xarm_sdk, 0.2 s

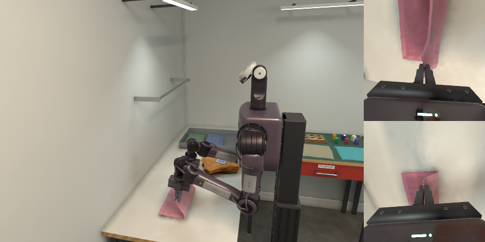R 432 -107 910, 15 1 -99, -99 0 -15, 3. L 429 123 909, 15 0 -99, -99 0 -15, 4. Base. Camera 76 1249 1713, 26 -92 -31, -97 -26 -4
right.set_servo_cartesian([431.9, -106.8, 909.6, -171.4, 0.3, -90.0])
right.set_gripper_position(22)
left.set_servo_cartesian([429.5, 122.9, 909.1, -171.6, -0.2, -90.0])
left.set_gripper_position(34)
base.move(0.0, 0.0, 0.0)

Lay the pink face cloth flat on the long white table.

right.set_servo_cartesian([448.7, -106.4, 898.9, -174.2, 0.3, -90.1])
right.set_gripper_position(1)
left.set_servo_cartesian([445.8, 123.5, 897.9, -174.7, -0.1, -89.9])
left.set_gripper_position(0)
